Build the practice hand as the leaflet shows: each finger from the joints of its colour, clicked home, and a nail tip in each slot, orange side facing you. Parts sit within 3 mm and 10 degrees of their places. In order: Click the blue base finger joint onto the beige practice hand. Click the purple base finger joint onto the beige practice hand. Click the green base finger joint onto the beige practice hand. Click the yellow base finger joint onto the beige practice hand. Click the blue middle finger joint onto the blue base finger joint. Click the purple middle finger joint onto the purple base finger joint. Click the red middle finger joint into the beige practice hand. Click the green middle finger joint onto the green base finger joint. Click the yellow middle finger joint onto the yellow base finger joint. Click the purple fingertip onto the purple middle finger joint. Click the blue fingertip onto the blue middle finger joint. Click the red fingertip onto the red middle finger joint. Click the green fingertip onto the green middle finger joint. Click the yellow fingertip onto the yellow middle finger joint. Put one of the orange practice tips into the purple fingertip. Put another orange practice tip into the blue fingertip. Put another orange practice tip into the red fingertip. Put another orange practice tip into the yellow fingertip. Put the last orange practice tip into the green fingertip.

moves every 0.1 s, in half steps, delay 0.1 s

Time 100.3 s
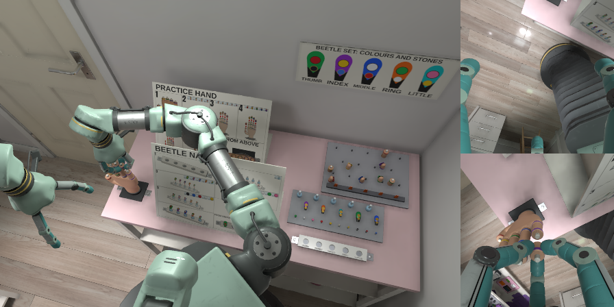C560 R394732374500600500527500404011t500487646i511507646m488507646e463687375 L379688321500600500578500563142t500582647i571459647m429459647e348645260

R504498499
hold
hold
R506506499
R508514501502500500500
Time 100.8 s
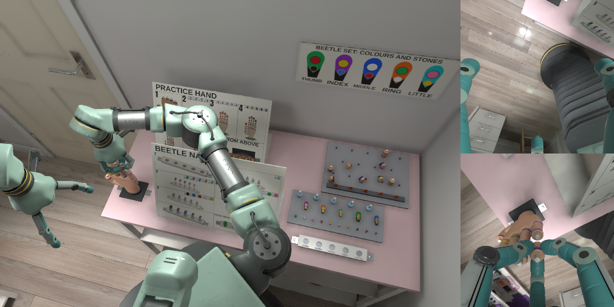C560 R394732374500600500527500404011t500487646i511507646m488507646e464687375 L379688321500600500578500563142t500582647i571459647m429459647e348645260

R506520501
R504520499
R502518498
R502514498
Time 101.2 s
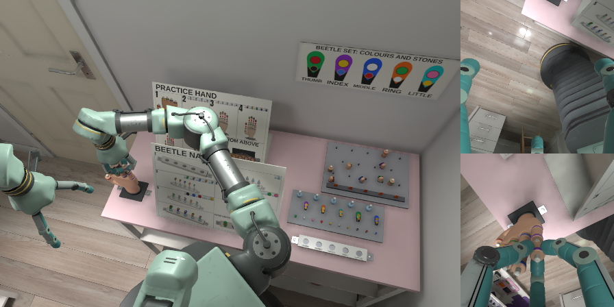C560 R395736375500600500527500404011t500487646i511507646m488507646e464689376 L379688321500600500578500563142t500582647i571459647m429459647e348645260

R502512498
R502510498
R504508497
hold
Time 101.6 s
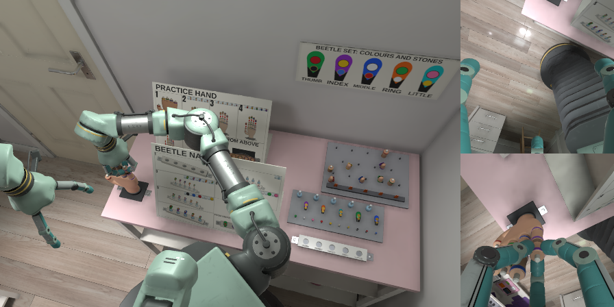C560 R395738374500600500527500404011t500487646i511507646m488507646e464691376 L379688321500600500578500563142t500582647i571459647m429459647e348645260

Ri471483477m529480476
hold
hold
R502510500
R502516500
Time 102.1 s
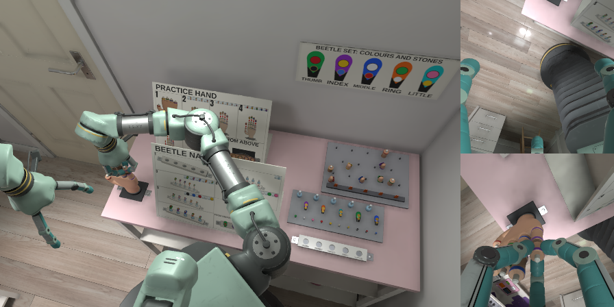C560 R395738374500600501527501404011t500487646i511507646m488507646e465691376 L379688321500600500578500563142t500582647i571459647m429459647e348645260

R502522500
R504524499
R504522499
R504514499
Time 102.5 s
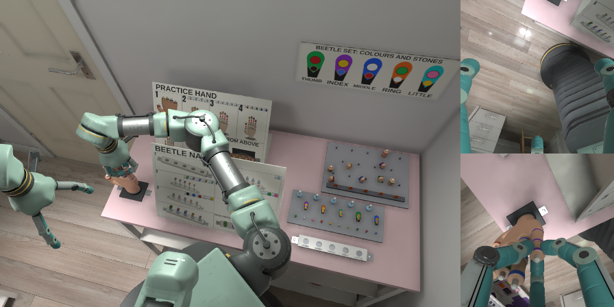C560 R395740374500600501527501404010t500487646i511507646m488507646e465692376 L379688321500600500578500563142t500582647i571459647m429459647e348645261

R504504499
R504496499
R504496499
R504496499
hold
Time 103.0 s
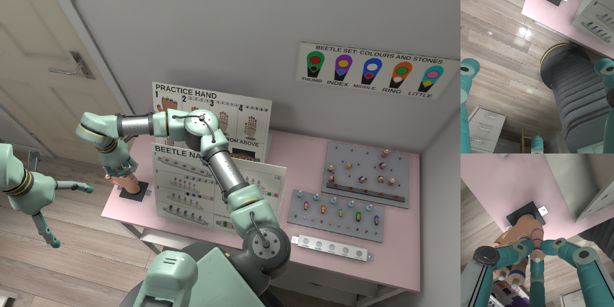C560 R395740375500600500527500404011t500487646i511507646m488507646e465692376 L379688321500600500578500563142t500582647i571459647m429459647e348645261

hold
Rt500513493i484491490m516489489
Rt500501500i499500500m501500500
Rt500499500i501501500m499501500
Rt500498500i502501500m498501500
Rt500497499i503501499m498501499
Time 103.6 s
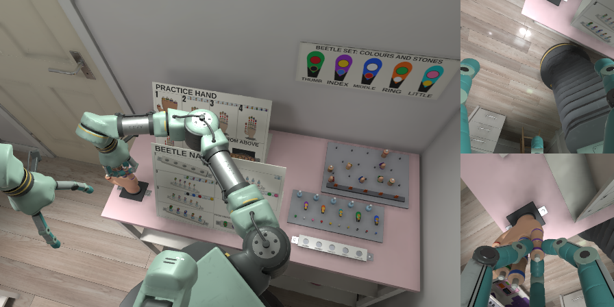C560 R395739375500600500527500404014t500486647i512508647m486508646e465692376 L379688321500600500578500563142t500582647i571459647m429459647e348645260

Rt500493500i506503500m495503500
Rt500493500i506503500m494503500
Rm496502501
hold
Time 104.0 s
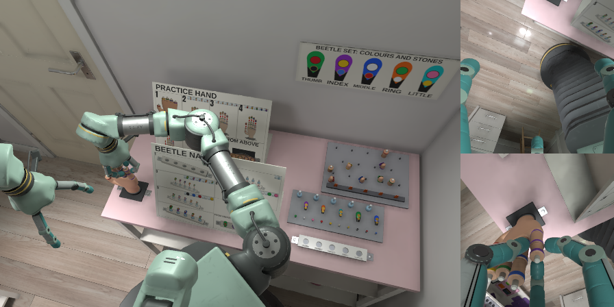C560 R395740375500600500527500404026t500479646i517510646m481511646e465692376 L379688321500600500578500563142t500582647i571459647m429459647e348645260

hold
R502486498
R502466498
R508434499500502502500
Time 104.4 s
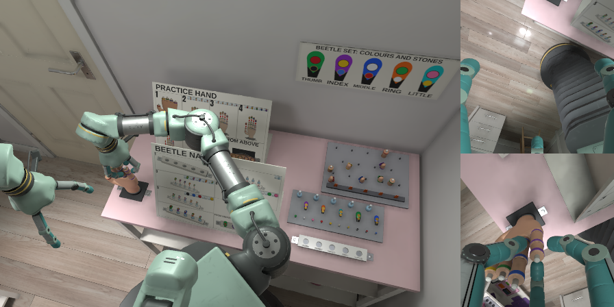C560 R395738375500600500527500404030t500477646i519511646m479512647e465691376 L379688321500600500578500563142t500582647i571459647m429459647e348645260

R518398499500504502500
R531380501500508500500
R541378502502514500500
R555396501502520498500
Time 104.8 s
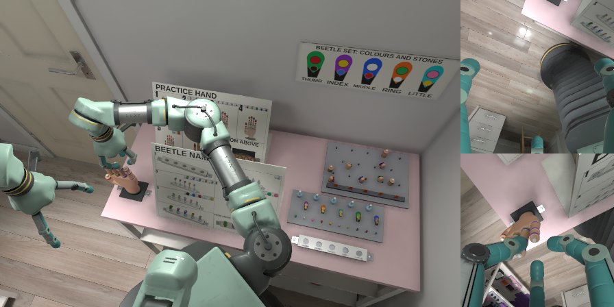C560 R398723375500600501524501403030t500477646i519511646m479512647e466682376 L379688321500600500578500563142t500582647i571459647m429459647e348645260

R569414503502524498500
R588434506502526498500
R607450510502528500500
R627464512502528500500e611478525
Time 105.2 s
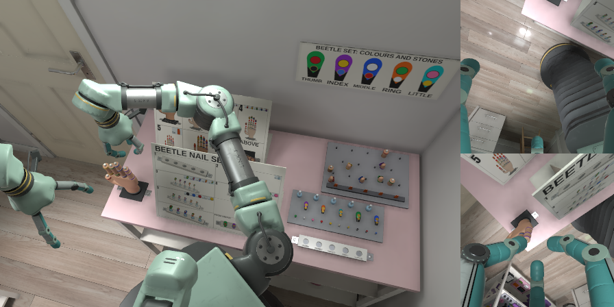C560 R410709376501600502511502401030t500477646i519511646m479512647e475671378 L379688321500600500578500563142t500582647i571459647m429459647e348645260

R646476515502528500500e631488524
R660486515502528498500e643498518
R664496515504528497500
R666504514504528497500
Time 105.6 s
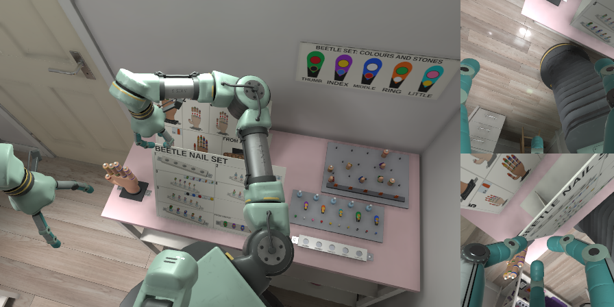C560 R434705379501600504494504400030t500477646i519511646m479512647e497669382 L380688321500600500578500563142t500582647i571459647m429459647e348645260

R664512515504528497500
R664518515502528498500
R662524513502528498500
R662532513502526500500
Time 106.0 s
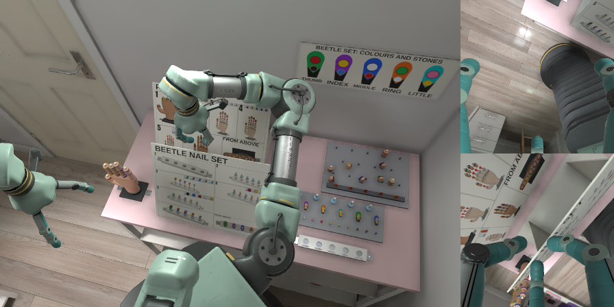C560 R463707382502600506477506403030t500477646i519511646m479512647e524672381 L380688322500600500578500563142t500582647i571459647m429459647e348645261

R660538513504526499500
R658544514504528499500
R656548514504528497500
R654550514504528499500
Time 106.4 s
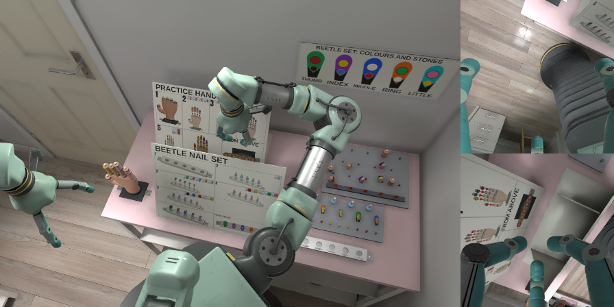C560 R490714385503600507462508408030t500477646i519511646m479512647e551679371 L380688322500600500578500563142t500582647i571459647m429459647e348645261

R654552514504528499500
R654552514504528499500
R656552514504528499500
R656552514504526499500
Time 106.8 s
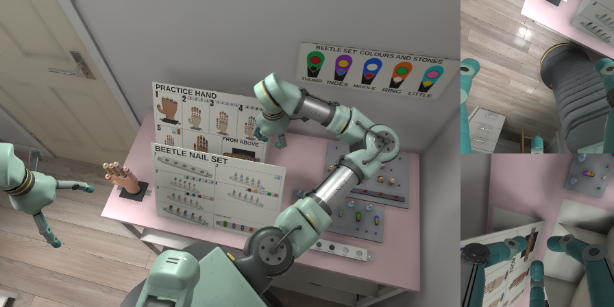C560 R517724388504600508447509415030t500477646i519511646m479512647e572687355 L380688322500600500578500563142t500582647i571459647m429459647e348645261

R654552516504526499500
R654554516504528499500
R653556518504528499500
R653556518506528499500e535522424
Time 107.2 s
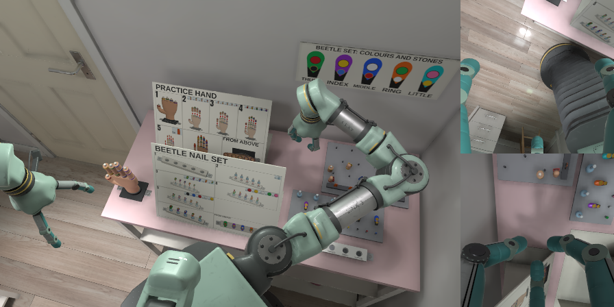C560 R543734391505599509435510425030t500477646i519511646m479512647e585691336 L380688322500600500578500563142t500582647i571459647m429459647e348645260

R653556520506528499500e526524435
R653556520506528501500e520528444
R653556520506528501500e512524462
R653556520506526501500e506526475
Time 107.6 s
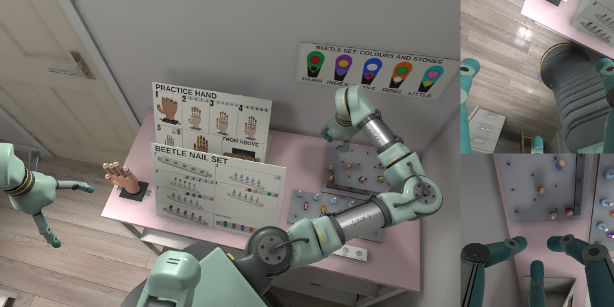C560 R569744395506599511423511437030t500477646i519511646m479512647e590695324 L380688322500600500578500563142t500582647i571459647m429459647e348645261

R653556520506528499500e500528490
R651558521506526499500
R649562521506524499500
R637564519504520501500
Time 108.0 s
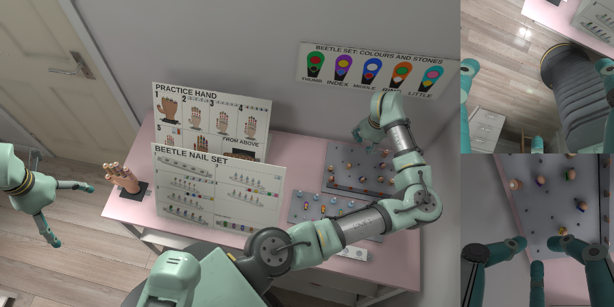C560 R596754398507599512414512450030t500477646i519511646m479512647e591700320 L380688322500600500578500563142t500582647i571459647m429459647e348645261

R616566516504514499500
R583562511e482524539
R546556509e484526529
R517542503e489524518
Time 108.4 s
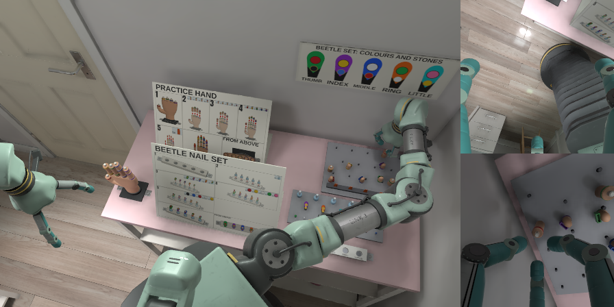C560 R615766401507599513410512457030t500477646i519511646m479512647e589703325 L380688322500600500578500563142t500582647i571459647m429459647e348645261

hold
hold
R500498498
hold
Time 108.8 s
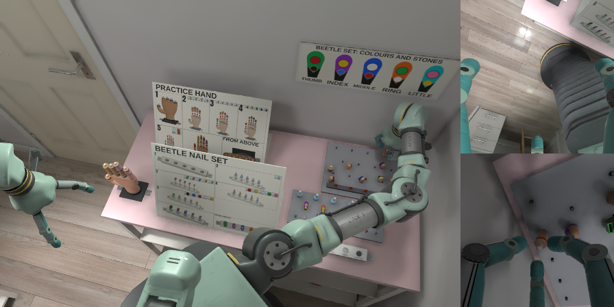C560 R616771401508599513411513457030t500477646i519511646m479512647e587706327 L380688322500600500578500563142t500582647i571459647m429459647e348645260

hold
R498512498
R495528497
R497536496
R497530496
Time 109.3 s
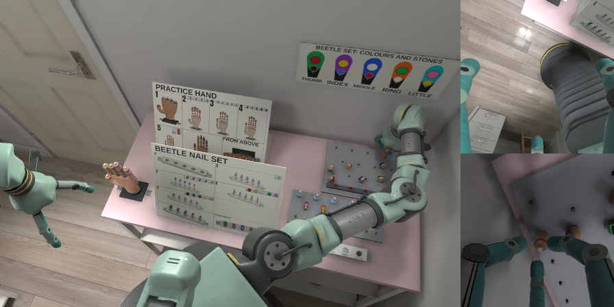C560 R616773401508599514411513457030t500477646i519511646m479512647e587707327 L380688322500600500578500563142t500582647i571459647m429459647e348645261

hold
R499504496
hold
hold
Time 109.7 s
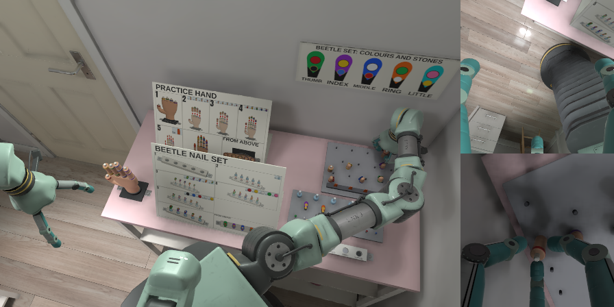C560 R616777401508599514411513457030t500477646i519511646m479512647e587709328 L380688322500600500578500563142t500582647i571459647m429459647e348645261

hold
hold
R497496496
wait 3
Rt500503501i497498501m504498500
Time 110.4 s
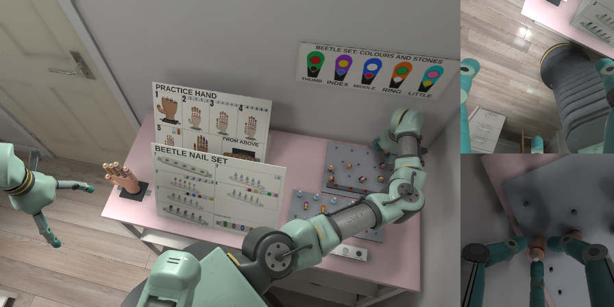C560 R616777401508599514411513457030t500477646i519511646m479512647e587709327 L380688322500600500578500563142t500582647i571459647m429459647e348645261

Rt500504501m505497500
Rt500505500i496498500m505497500
Rt500506500i495497500m505497500
Rt500506500i495497500m505497500
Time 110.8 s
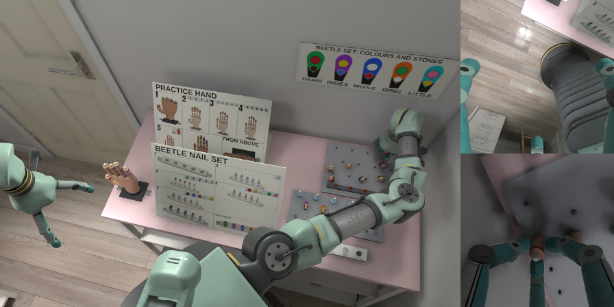C560 R616777401508599514411513457021t500482647i516509647m484509647e587709327 L380688322500600500578500563142t500582647i571459647m429459647e348645261

Rt500505500i495497500m505497500
Rt500501499i498499499m502499499
Rt500511494i487492492m513492492
Rt500520488i475486482m525486482
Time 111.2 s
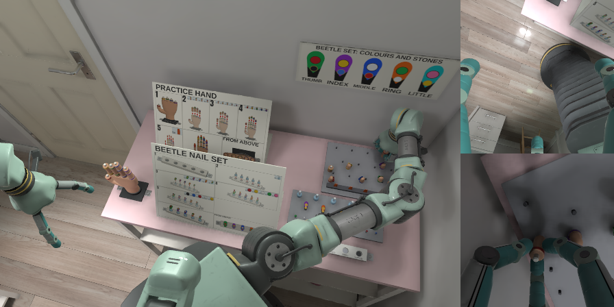C560 R616777401508599514411513457015t500485647i513508647m487507647e587709327 L380688322500600500578500563142t500582647i571459647m429459647e348645261

Rt500526484i468482474m531482474
R500492498i469482475
R499476496
R495456497
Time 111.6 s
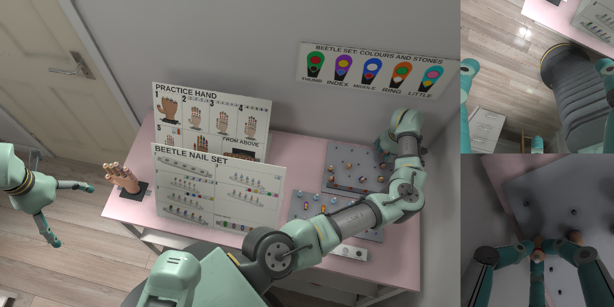C560 R616777401508599514411513457011t500487646i512507646m488507646e587709327 L380688322500600500578500563142t500582647i571459647m429459647e348645261

R485436492m530483476e510478488
R465422485498496500500e514472475
R435414476496486501500e517472469
R408412468494474501500
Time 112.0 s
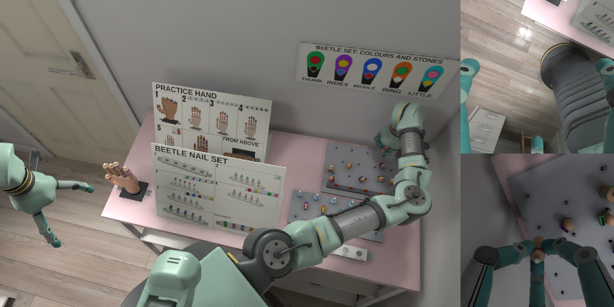C560 R612767400508599513411513456011t500487646i512507646m488507646e589705325 L380688322500600500578500563142t500582647i571459647m429459647e348645260

R385414461490462502500
R372418455488454502500
R365422454486450502500e508460487
R363428453485448504500e504466497
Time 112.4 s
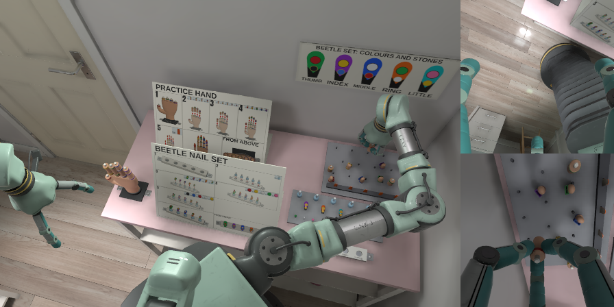C560 R593753394505599510423510438011t500488646i512507646m488507646e592698318 L380688321500600500578500563142t500582647i571459647m429459647e348645261

R365444454485450504500
R372462457487452506500
R395478464489462506500
R423490472493474505500
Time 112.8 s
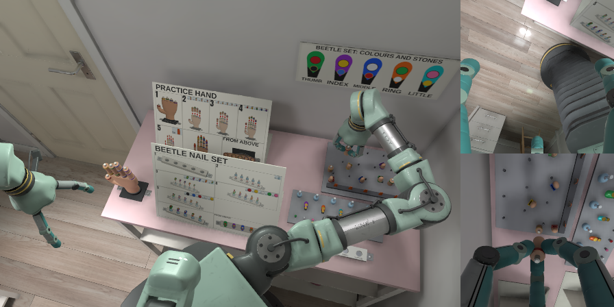C560 R571744387502600503443504418011t500488646i512507646m488507646e592693318 L380688322500600500578500563142t500582647i571459647m429459647e348645261

R457496483494486503500
R478498489
hold
hold
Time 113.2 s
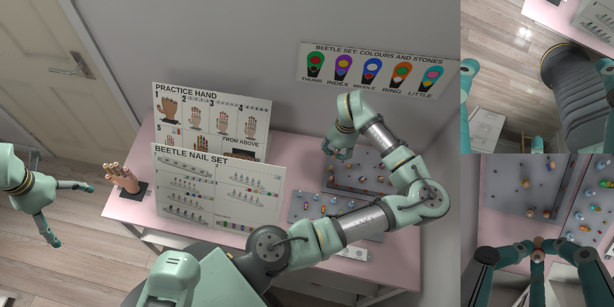C560 R563743384500600500451500413011t500488646i512507646m488507646e592692320 L380688322500600500578500563142t500582647i571459647m429459647e348645261

R500496498
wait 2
B504502504
B513509513
B523516522
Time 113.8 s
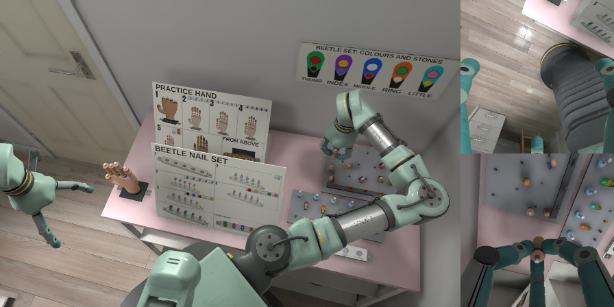C560 R562743385500600500452500413011t500488646i512507646m488507646e591692321 L379688321500600500577500564142t500582647i571459647m429459647e347645260

Rt500523486i469483475 B526518526
B521514520
hold
hold
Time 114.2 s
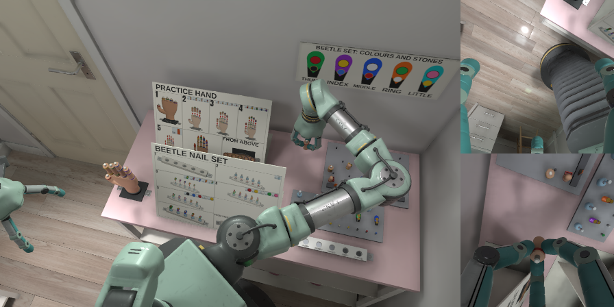C560 R539743394501600500457500410011t500487646i512507646m488507646e576692332 L360689319501600500573499568142t500582647i571459647m429459647e336645255

hold
hold
hold
hold
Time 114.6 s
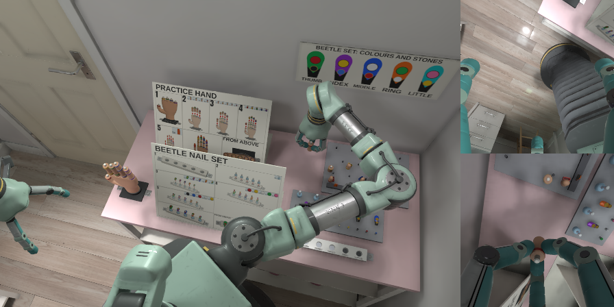C560 R545744393499600500457500410011t500487646i512507646m488507646e576692331 L366687318499600500573501568142t500582647i571459647m429459647e336645256

hold
hold
hold
hold
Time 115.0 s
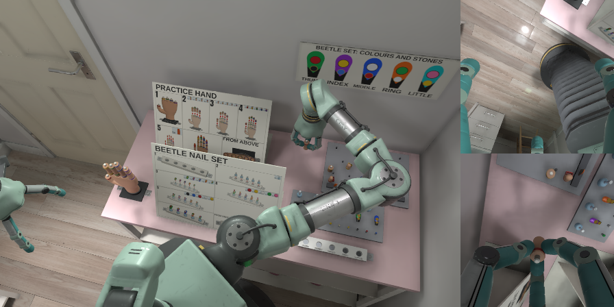C560 R541743394500600500457500410011t500487646i512507646m488507646e575692332 L362689319500600500573500568142t500582647i571459647m429459647e336645256

hold
hold
R481486490500496500500
R462474483500490500500
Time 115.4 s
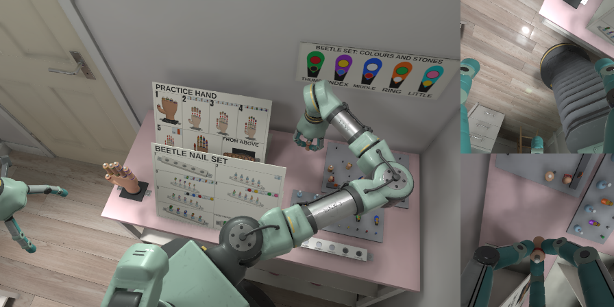C560 R543743394500600500457500410011t500487646i512507646m488507646e575692331 L364688319500600500573500568142t500582647i571459647m429459647e336645256

R436462478500480500500
R410456478500470502500
R381456488500464502500
R359458500498462502500e452492597
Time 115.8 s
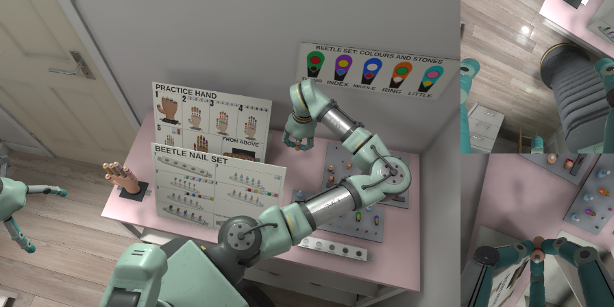C560 R531738391500600500468500405011t500487646i512507646m488507646e574690334 L364688319500600500573500568142t500582647i571459647m429459647e336645256

R345464514498462502500e430494619 L500498498
R339468520498462502500e417496626 L500498498
R339466520500460502500i468483474m531484476
R343460516500460504500
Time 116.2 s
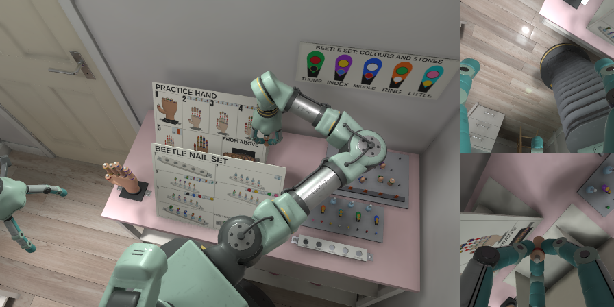C560 R505732393499600499491499400011t500487646i512507646m488507646e564688352 L364688319500600500573500568142t500582647i571459647m429459647e336645256

R348450509500460504500
R352440503500462504500
R353428497502462504500
R357420491500462502500
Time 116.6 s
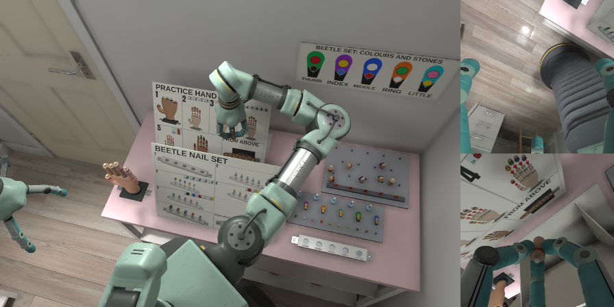C560 R479724396498600499514499401011t500488646i512507646m488507646e546686371 L364688319500600500573500568142t500582647i571459647m429459647e336645256

R358414484500460502500e365450566
R358414481500460502500
R358420479502460504500
R358430479502462504500
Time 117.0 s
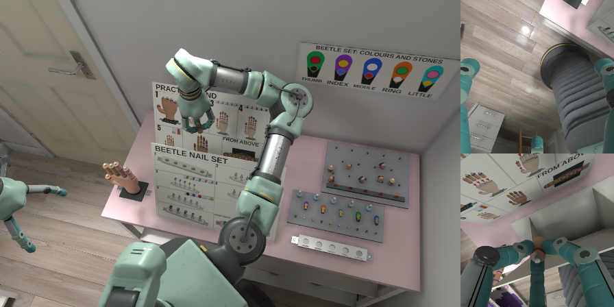C560 R454710394497600498537499407011t500488646i512507646m488507646e523679383 L364688319500600500573500568142t500582647i571459647m429459647e336645256

R360446478502462504500
R362460478500462504500
R366480480502462504500
R368498482502462504500
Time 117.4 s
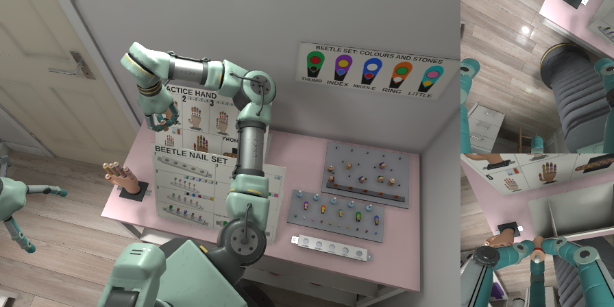C560 R430701391496600498557501418011t500488646i512507646m488507646e500670388 L364688319500600500573500568142t500582647i571459647m429459647e336645256

R370520479502460504500
R370538479502460504500
R370558479502460504500
R368572482502462504500
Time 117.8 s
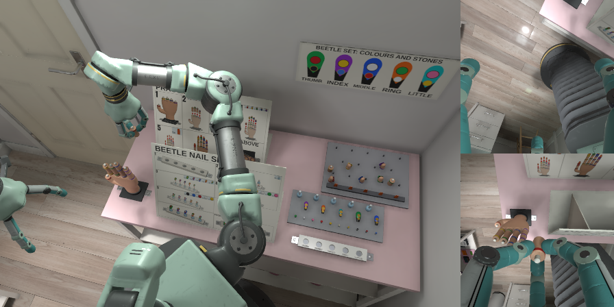C560 R408705388495600498574502433011t500488646i512507646m488507646e480669387 L364688319500600500573500568142t500582647i571459647m429459647e336645256

R370586481502462504500
R372596481502462504500
R376604481502462504500
R380608481503462506500
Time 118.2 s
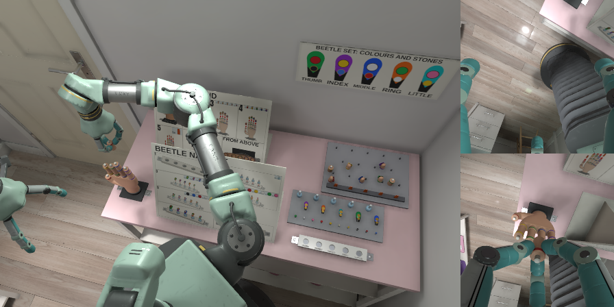C560 R385720386494600497588504452011t500488646i512507646m488507646e460675384 L363688319500600500573500568142t500582647i571459647m429459647e336645256

R398600481505464506500e400570457
R420590481505468506500e420564461
R460576481502478504500
R494566482502486502500
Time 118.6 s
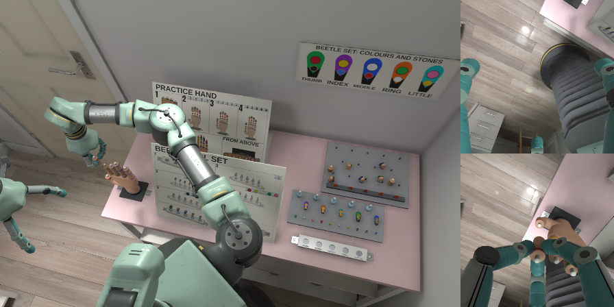C560 R368737383493600497596506471011t500488646i512507646m488507646e443686378 L363688318500600500573500568142t500582647i571459647m429459647e336645256

R513560487
R513556493
R508538497500500502500
hold
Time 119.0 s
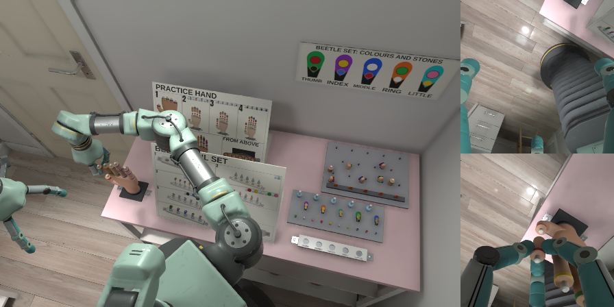C560 R368748381493600497597507475011t500488646i512507646m488507646e443693377 L364688318500600500573500568142t500582647i571459647m429459647e336645256

hold
R502498498
Ri467484473
hold
hold
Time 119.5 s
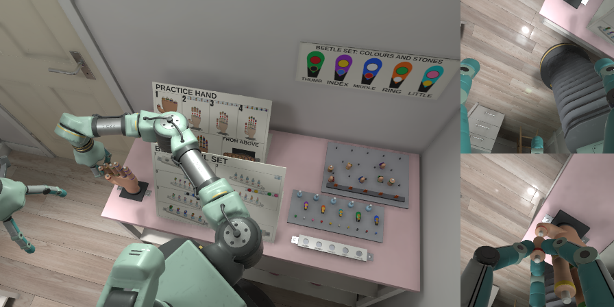C560 R368750381492600497597507475011t500488646i512507646m488507646e444695378 L363688318500600500573500568142t500582647i571459647m429459647e336645256

R504498500
hold
R504498500
hold
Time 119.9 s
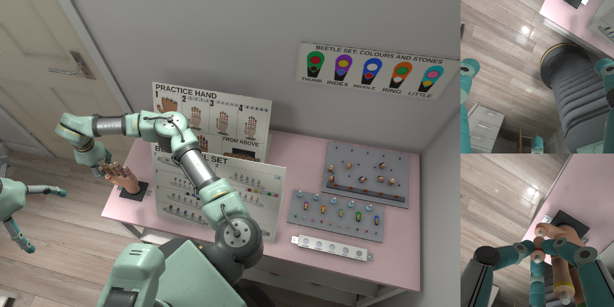C560 R368750381492600497597507475011t500488646i512508646m488507646e444695378 L363688319500600500573500568142t500582647i571459647m429459647e336645256

hold
R502510498500500498500
R500522498500500496500
R500526498
R500522498
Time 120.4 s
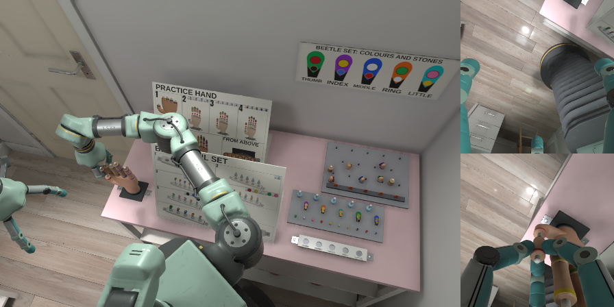C560 R368752381493600497597506475011t500488646i512508646m488507646e443696377 L363688319500600500573500568142t500582647i571459647m429459647e336645256

R502516498
R502512498
hold
hold
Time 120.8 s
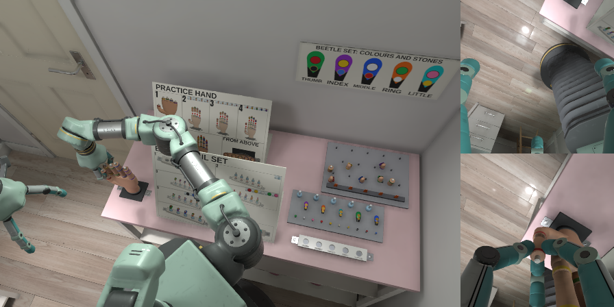C560 R368755381494600497597505475011t500488646i512508646m488507646e443698377 L363688318500600500573500568142t500582647i571459647m429459647e336645256

hold
R502508498
R502516498
R502520498
